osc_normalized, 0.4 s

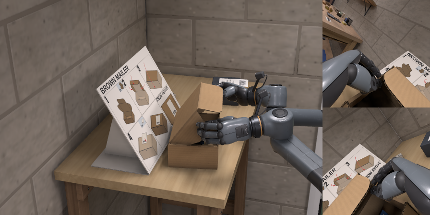R 606 -203 146, 91 37 -19, 38 -92 1, 1, tips 17 39 124, 24 57 125, 6 56 125, -13 52 120. L 615 4 145, 85 -48 -21, -50 -86 -5, 1, tips 17 -38 124, 24 -56 125, 6 -55 125, -13 -50 121. Base. Camera 598 1235 773, 10 -90 -42, -99 -10 -2

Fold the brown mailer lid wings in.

[-0.027, 0.003, -0.047, -0.003, -0.080, 0.009, 1.00, 0.000, 0.000, 0.000, 0.000, 0.000, 0.000, 0.000, 0.000, 0.000, 0.000, 0.000, 0.000, -0.028, 0.003, -0.042, 0.008, -0.088, -0.009, 0.89, 0.000, 0.099, 0.030, 0.007, -0.075, 0.020, 0.000, -0.054, 0.018, -0.001, -0.023, 0.002, 0.000, 0.000, 0.000]
